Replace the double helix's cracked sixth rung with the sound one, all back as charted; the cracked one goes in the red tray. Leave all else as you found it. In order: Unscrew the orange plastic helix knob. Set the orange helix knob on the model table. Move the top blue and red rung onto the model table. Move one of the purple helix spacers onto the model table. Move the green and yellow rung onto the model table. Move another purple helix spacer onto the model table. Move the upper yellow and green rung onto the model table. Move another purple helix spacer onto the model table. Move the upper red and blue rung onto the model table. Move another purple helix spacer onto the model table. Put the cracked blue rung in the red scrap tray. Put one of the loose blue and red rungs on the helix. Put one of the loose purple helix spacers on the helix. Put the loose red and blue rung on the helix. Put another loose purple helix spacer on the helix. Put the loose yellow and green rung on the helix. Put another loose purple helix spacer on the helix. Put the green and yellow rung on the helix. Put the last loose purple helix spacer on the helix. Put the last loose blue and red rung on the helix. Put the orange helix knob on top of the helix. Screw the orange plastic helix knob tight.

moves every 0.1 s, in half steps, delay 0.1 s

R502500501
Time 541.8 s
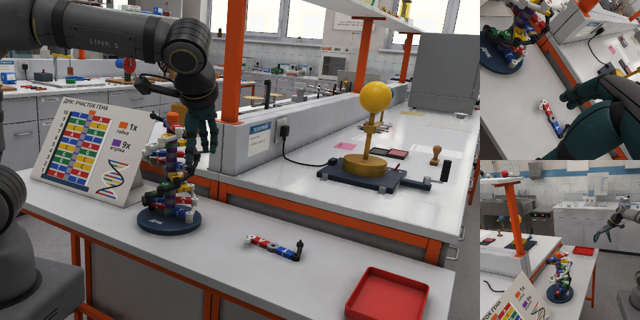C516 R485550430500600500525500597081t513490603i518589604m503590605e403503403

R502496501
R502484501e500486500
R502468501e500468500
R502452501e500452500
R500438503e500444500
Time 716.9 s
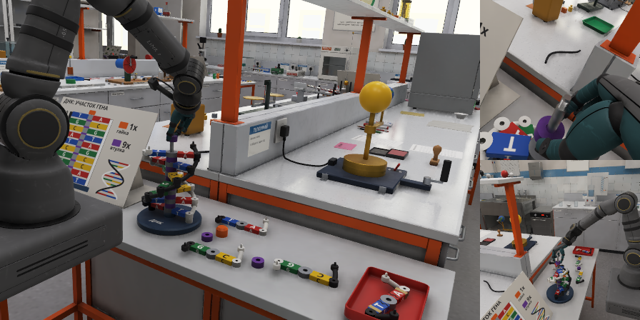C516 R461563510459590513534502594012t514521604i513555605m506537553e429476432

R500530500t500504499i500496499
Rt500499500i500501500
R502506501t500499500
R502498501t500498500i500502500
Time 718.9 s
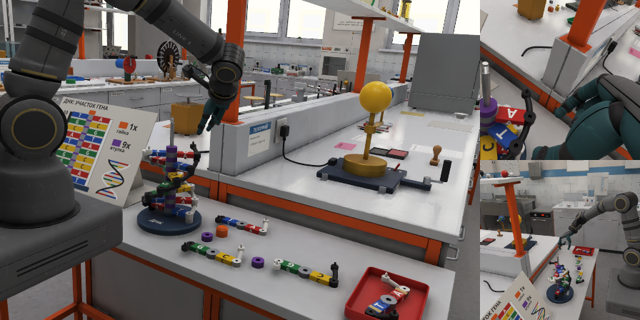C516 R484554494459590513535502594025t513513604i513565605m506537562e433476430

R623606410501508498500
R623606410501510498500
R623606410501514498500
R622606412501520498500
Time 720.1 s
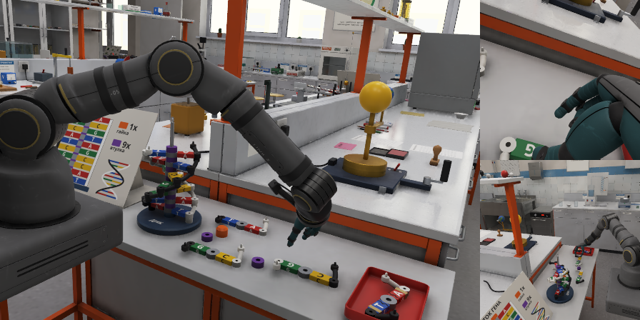C516 R542603454471590531574500568025t513513604i513565605m506537562e475513425

R542534470
hold
R508504497500506500500
hold
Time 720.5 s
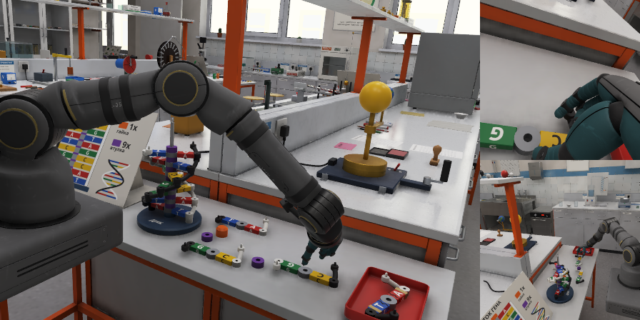C516 R549609449475591535581500558025t513513604i513565605m506537562e478521422

hold
hold
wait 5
R491514509
R486528518
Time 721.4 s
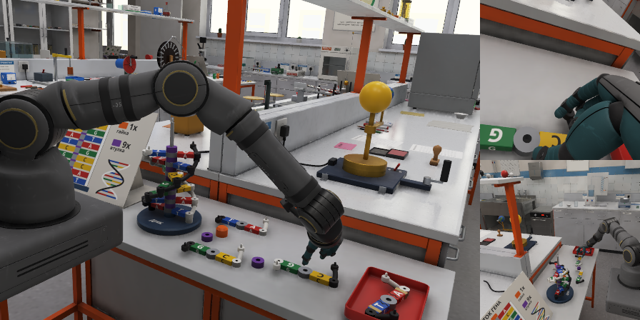C516 R549609449475590535582500557025t513513604i513565605m506537562e478521422

R483540523
R486544522
R488542517
R492538512499500497500t500503500i500497500
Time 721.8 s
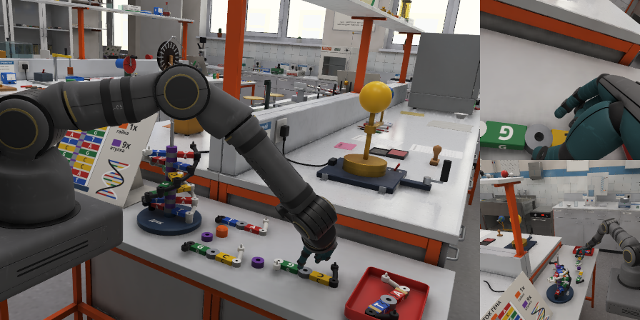C516 R546614452475590535582500557025t513513604i513565605m506537562e478522423

R495526506t500505500i500495500
R498516504i500495500
R500508500500500500500t500504500i500495500
Rt500504500i500495500
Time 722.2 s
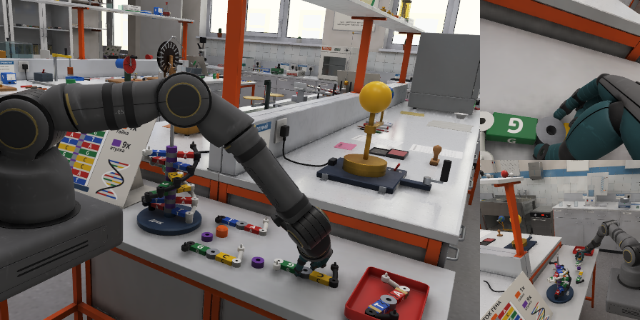C516 R546619453476591535582500557020t513517604i513561605m506537562e479525423

Ri500495500
R500496500t500504500i500499500
R499476502t500503500i500496499
R499448502t500507499i501492498m500500498e488460512
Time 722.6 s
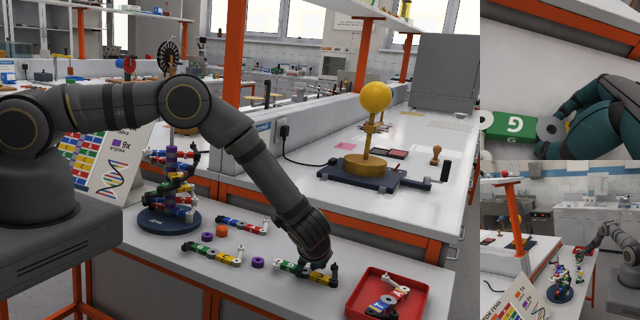C516 R546619453476591535582500557016t513519605i513558606m506537562e479525423

R496406505t500507498i501490497m500500497
R488372508t500504499i500494499
R460356526500498500500t500505499m500500497
R430358545500496500500t501507499i501494499m500500497
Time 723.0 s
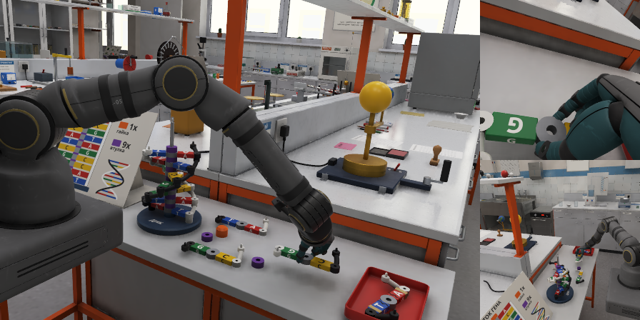C516 R545608454476591535582500557016t513519604i513557605m506537560e476516425

R401372565500492500500t501509498i501493498
R383384577499490502500t501510498i502491498m500500497
R373390584499484502500t501511497i501490497
R371392589499474502500t501511497i502489497m500500498
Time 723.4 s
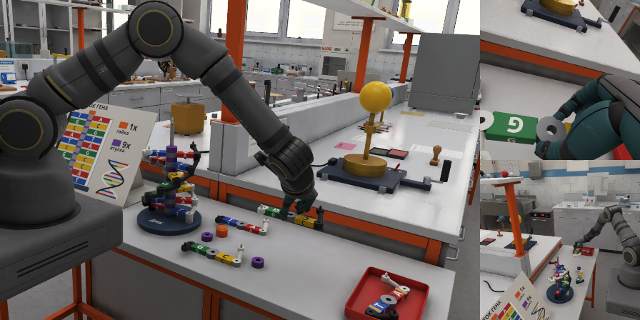C516 R533587462476591534581499559015t513519604i513557605m506537556e464496428

R373392590499460502500m500500498
R378390592501446503500
R383386595501428503500t501511498m500501498
R389382597499414502500
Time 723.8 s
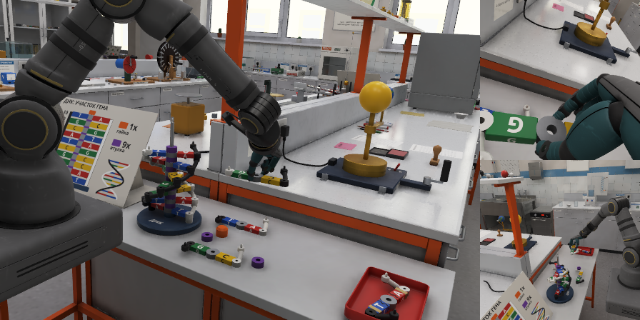C516 R513570475470591529569499572015t513520604i513557605m506537554e448483429

R390382600499402502500
R389386602499396502500
R381400605499398502500
R371418607499408502500
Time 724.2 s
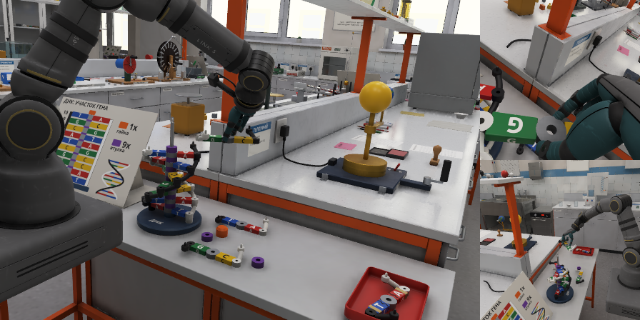C516 R495552490460591512527499596015t513519604i513557605m506538553e442481431

R364446604499424502500
R366470600499442502500
R385488580500462500500
R412500560502476501500
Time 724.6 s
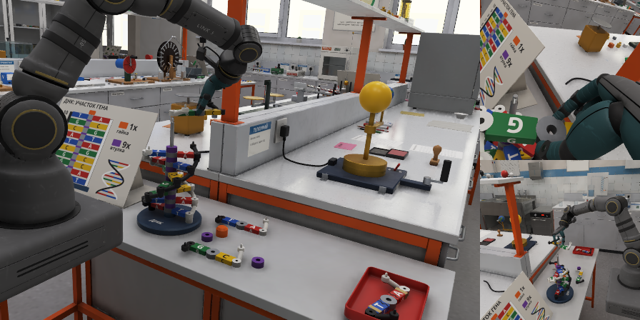C516 R474541506459591493483500599015t513519604i513557605m506538553e441482437

R447502536502488501500
R472502518t501507498i500493498
Rt501504499i500496499m500500501
hold
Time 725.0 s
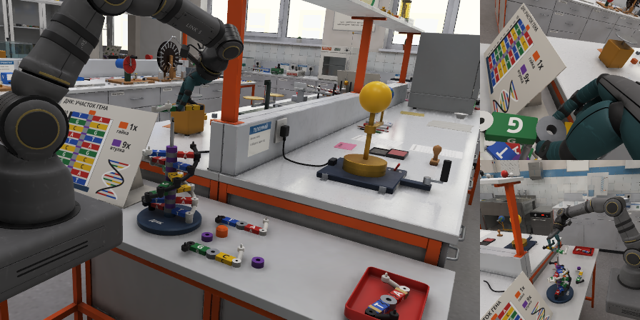C516 R463541513460591489473500596015t513519604i513557605m506538553e439482439

Rm500499502
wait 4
R503500499
hold
hold
R493506490500498500500
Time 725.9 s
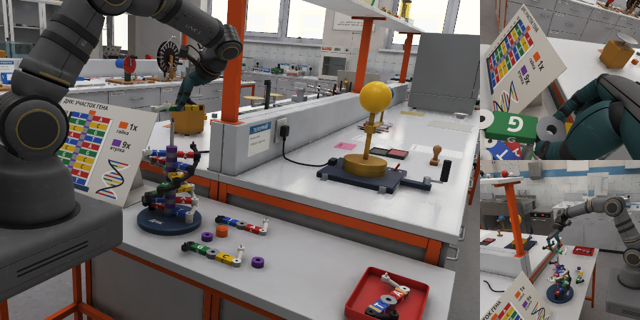C516 R463542513459591489473500596016t513519604i513557605m506537555e439482440

R486512483501498498500
R484518482
R489518486501498498500
R494522493
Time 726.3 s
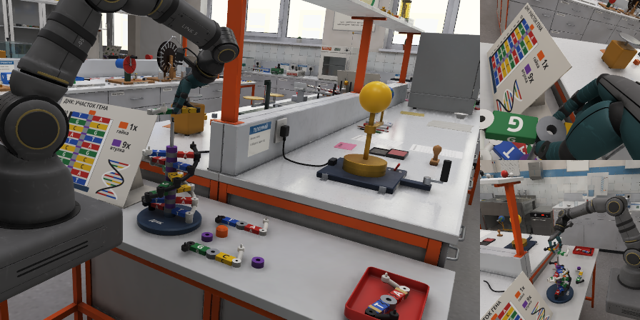C516 R461543511460591489472499596016t513519604i513557605m506537555e438481438

R499524497
R501530498
R500538500
R500556500
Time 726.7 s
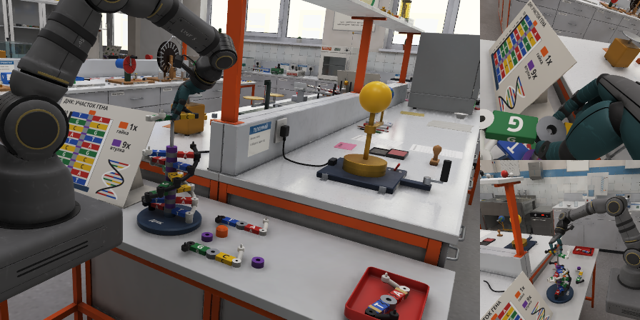C516 R460548511460591489471499596016t513519604i513557605m506537555e438481438

R500570500
R501574498
R503564499
R501544498m500500501
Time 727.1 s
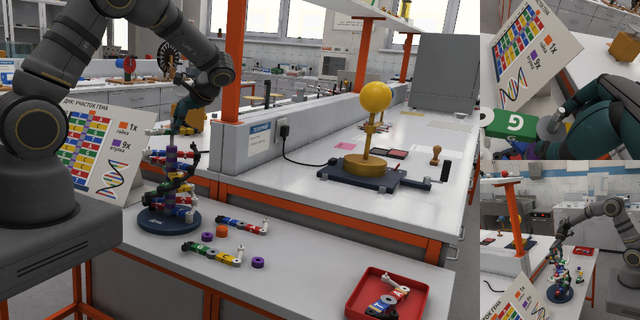C516 R460558511460591489471499596016t514519604i513557605m506537555e440482440

Rt500507499i501493499
Rt499504499i500495499
hold
R502500501
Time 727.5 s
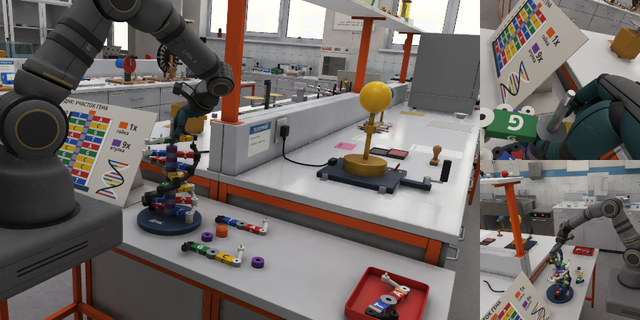C516 R460562510460591489471499596015t513519604i513558605m506537555e442484441

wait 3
R503504499
R500510500501500498500
R500514500
R500514500i501496499
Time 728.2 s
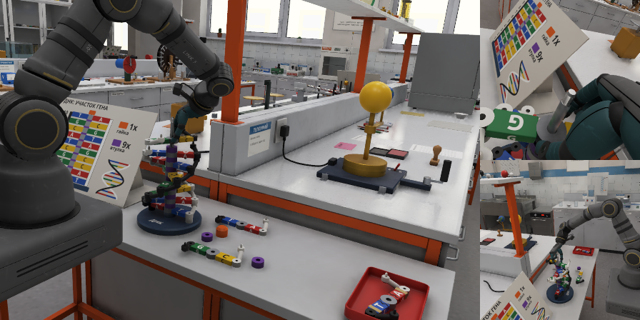C516 R460563511461591489471499596016t513519604i512558605m506537555e442484442

R502512501t500501500i500499500
Rt500499500i500501500
R503504499i500501500
R501498498t500498500i500502500
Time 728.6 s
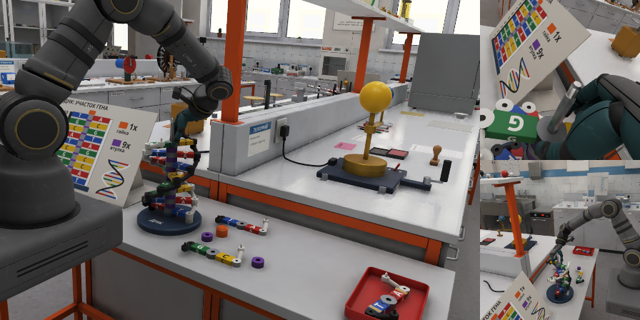C516 R460565511461591489471499596017t513518604i512558605m506537556e443484442

R501478498t500497500i500502500
R500454500t500495500i500506500m500500501
R502426501t500497500m500499504
R500404500m500500505
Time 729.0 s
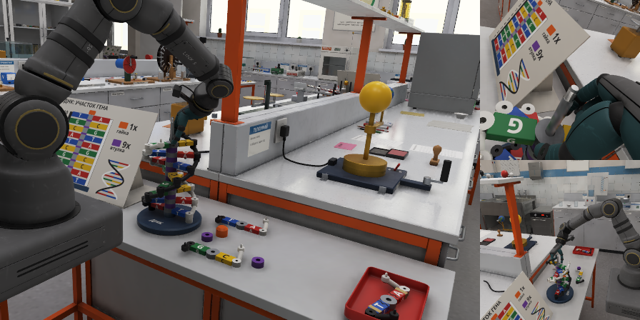C516 R460562510461591489471499596021t513516604i512561605m506537556e442484441

R500388500t500499501m500500505
R503384499t500500501i500499500
R510398493500502500500i500499500
R523422484500504500500m499500501
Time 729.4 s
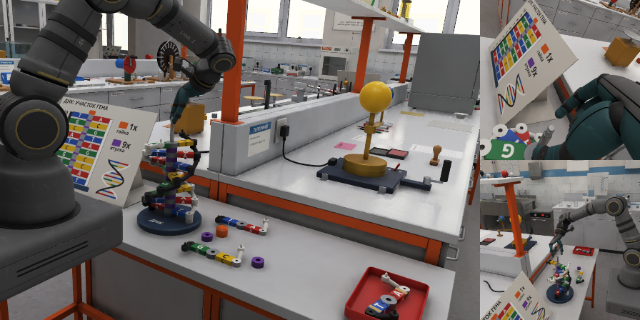C516 R460547511461592489471499596025t513513604i512565605m506537561e437480438

R548462466499510502500
R570504450499518502500
R591548438499532502500
R603580430499544502500
